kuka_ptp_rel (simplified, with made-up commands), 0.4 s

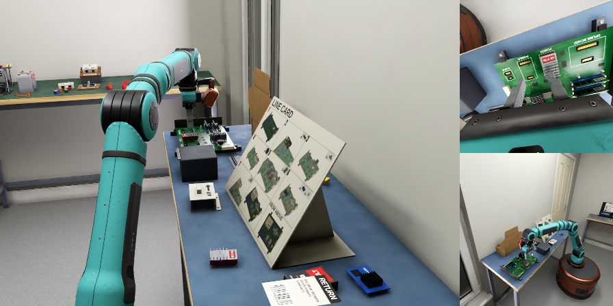R joints -85 29 61 0 89 74, 145 875 955, 0 0 -100, -18 98 0, 46. Base. Camera 399 -696 1422, -7 94 -35, 100 6 -2

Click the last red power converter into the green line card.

PTP_REL {A1 2.22, A2 -9.48, A3 11.94, A4 -0.48, A5 -2.25, A6 8.64}
